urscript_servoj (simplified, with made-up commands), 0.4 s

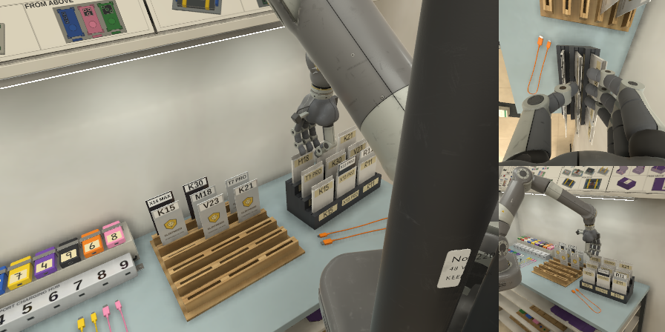R joints -48 39 -56 104 30 62 -78, 625 81 258, 13 8 -99, 83 53 15, 12, tips 0 -19 176, 30 17 178, 0 17 178, -30 17 178. Torso joints 821. Camera -204 263 735, 85 2 -53, -5 -99 -11
servoj([-0.8387, 0.6797, -0.9721, 1.8146, 0.5263, 1.0884, -1.3576])
rq_move(235)
set_thumb([0.000, -0.019, 0.176])
set_index([0.030, 0.017, 0.178])
set_middle([0.000, 0.017, 0.178])
set_ring([-0.030, 0.017, 0.178])
set_torso([0.821])

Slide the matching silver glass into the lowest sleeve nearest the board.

servoj([-1.0524, 0.6882, -0.9969, 1.8251, 0.5330, 1.0624, -1.1467])
set_index([0.030, 0.016, 0.178])
set_middle([0.000, 0.016, 0.178])
set_ring([-0.030, 0.016, 0.178])
